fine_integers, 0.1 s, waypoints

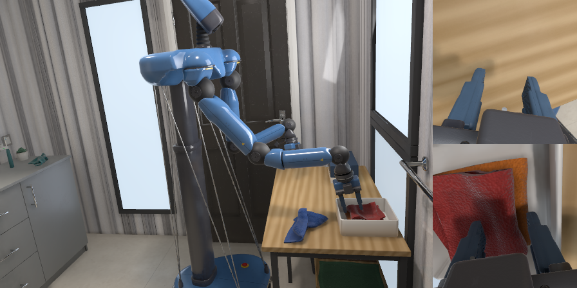R 678 -250 72, 21 2 -98, -97 -10 -21, 50. L 406 221 83, 15 -23 -96, -38 -91 16, 46. Base. Camera 639 -1604 712, -34 91 -25, 94 32 -11
67819,-25022,7170,-22104,19947,-2098,4982,40555,22146,8251,28716,-5439,2861,4560,0,0,0

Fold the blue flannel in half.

67802,-25018,8776,-22118,19960,-2119,4982,40535,22161,8264,28616,-5367,2768,4560,5,-18,-4
